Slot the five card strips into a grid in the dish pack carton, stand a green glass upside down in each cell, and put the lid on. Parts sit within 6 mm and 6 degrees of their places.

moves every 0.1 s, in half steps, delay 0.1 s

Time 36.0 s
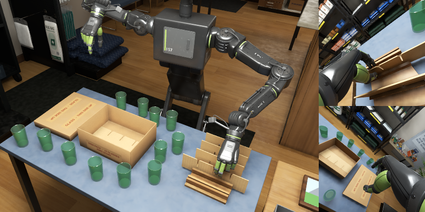C537 R434645553499600500462500407043t515507625i516586626m506544574r490540566l479539560e416621647 L572724443495600492540509591019t514470624i524436625m506436625r490459561l478460556e642654520

Lr500500502l500500502
Lr500500502l501501502
Lr500500502l501500502
L503500503r500500502
L503494503l500500501
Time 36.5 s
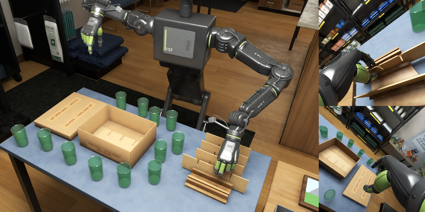C537 R434645553499600500462500407043t515507625i516586626m506544574r490540566l479539560e416621647 L572724443495600492540509591020t515471624i524436625m506436625r490459565l479461559e642654520

L503476503r500501501
L502456504
L502442504
L503440503
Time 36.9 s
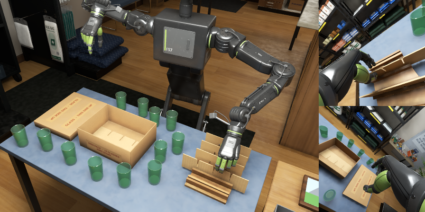C537 R434645553499600500462500407043t515507625i516586626m506544574r490540566l479539560e416621647 L572715443495600492540509591020t515471624i524436625m506436625r490460566l478461559e644651521

L503452503
L502466504e483492483
L503484503e480496481
Le478500479
